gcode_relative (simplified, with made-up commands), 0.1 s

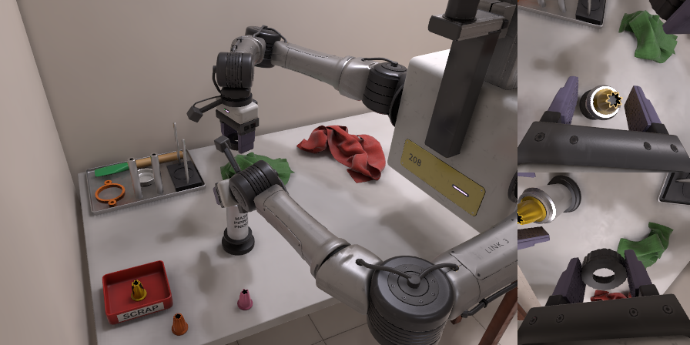R 402 -316 224, 0 0 -100, 19 -98 0, 53. L 459 -219 163, -10 -76 -64, -100 9 4, 64. Base. Camera 756 454 742, -38 -72 -58, -88 47 1

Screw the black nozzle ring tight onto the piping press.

T1 G91 G1 X1.9 Y3.2 Z0.9 A0.0 B0.0 C0.0 S41.9
T2 G91 G1 X0.4 Y1.7 Z-6.1 A-2.5 B1.1 C-3.1 S63.7
